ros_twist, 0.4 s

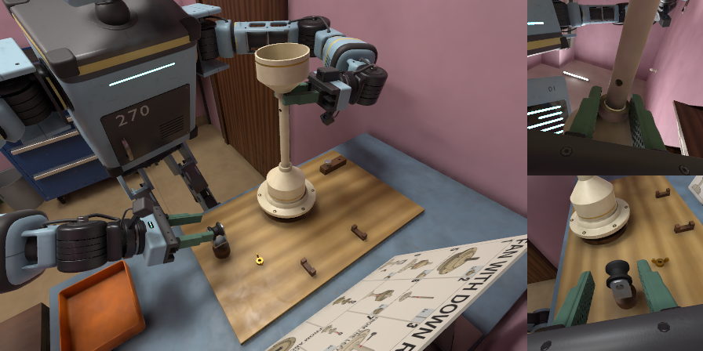R 486 -107 130, 16 87 -47, 98 -18 0, 50. L 499 144 335, -37 -92 12, 93 -37 0, 32. Base. Camera 854 -230 575, -58 48 -66, 69 72 -7

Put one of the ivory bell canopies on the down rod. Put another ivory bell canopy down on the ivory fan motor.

right_twist: {linear: {x: 0.000, y: 0.000, z: 0.000}, angular: {x: 0.00, y: 0.00, z: 0.00}}
right_gripper: {position: 0.050}
left_twist: {linear: {x: -0.002, y: 0.002, z: -0.013}, angular: {x: 0.00, y: 0.00, z: 0.00}}
left_gripper: {position: 0.000}
cmd_vel: {linear: {x: 0.000, y: 0.000}, angular: {z: 0.000}}
